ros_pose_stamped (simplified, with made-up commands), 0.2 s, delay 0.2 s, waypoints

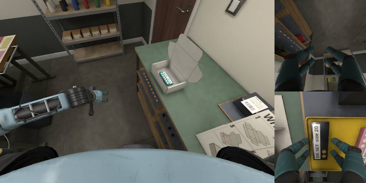R 181 -643 902, -1 0 -100, 33 -94 0, 57, tips 19 -37 131, 19 36 131, -19 37 131, -19 -36 131. L 413 216 930, 50 -2 -86, 4 100 0, 30, tips 18 23 131, 19 -23 131, -19 -23 131, -19 23 131. Base. Head 0 58. Camera 120 -1 1455, 53 0 -85, 0 -100 0
right_pose: {position: {x: 0.1812, y: -0.6433, z: 0.9021}, orientation: {x: -0.985, y: -0.170, z: 0.002, w: 0.002}}
right_gripper: {position: 0.0568}
right_thumb: {thumb_x: 0.0190, thumb_y: -0.0365, thumb_z: 0.1308}
right_index: {index_x: 0.0186, index_y: 0.0365, index_z: 0.1313}
right_middle: {middle_x: -0.0186, middle_y: 0.0367, middle_z: 0.1312}
right_ring: {ring_x: -0.0186, ring_y: -0.0360, ring_z: 0.1310}
left_pose: {position: {x: 0.4132, y: 0.2161, z: 0.9297}, orientation: {x: 0.018, y: 0.965, z: -0.005, w: 0.261}}
left_gripper: {position: 0.0298}
left_thumb: {thumb_x: 0.0184, thumb_y: 0.0229, thumb_z: 0.1309}
left_index: {index_x: 0.0186, index_y: -0.0231, index_z: 0.1307}
left_middle: {middle_x: -0.0186, middle_y: -0.0234, middle_z: 0.1309}
left_ring: {ring_x: -0.0186, ring_y: 0.0234, ring_z: 0.1308}
base: {forward: 0.0000, left: 0.0000, turn_left: 0.000}
head: {pan: 0.001, tilt: 1.013}

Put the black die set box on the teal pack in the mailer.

right_pose: {position: {x: 0.1862, y: -0.6565, z: 0.8859}, orientation: {x: -0.984, y: -0.176, z: -0.002, w: -0.002}}
right_gripper: {position: 0.0560}
right_thumb: {thumb_x: 0.0190, thumb_y: -0.0366, thumb_z: 0.1309}
right_index: {index_x: 0.0186, index_y: 0.0353, index_z: 0.1303}
right_middle: {middle_x: -0.0186, middle_y: 0.0366, middle_z: 0.1313}
left_pose: {position: {x: 0.4134, y: 0.2165, z: 0.9295}, orientation: {x: 0.018, y: 0.965, z: -0.005, w: 0.261}}
left_thumb: {thumb_x: 0.0184, thumb_y: 0.0218, thumb_z: 0.1304}
left_index: {index_x: 0.0186, index_y: -0.0228, index_z: 0.1305}
left_middle: {middle_x: -0.0186, middle_y: -0.0235, middle_z: 0.1309}
left_ring: {ring_x: -0.0186, ring_y: 0.0235, ring_z: 0.1307}
base: {forward: -0.0002, left: -0.0004, turn_left: 0.001}
head: {pan: 0.002, tilt: 1.013}
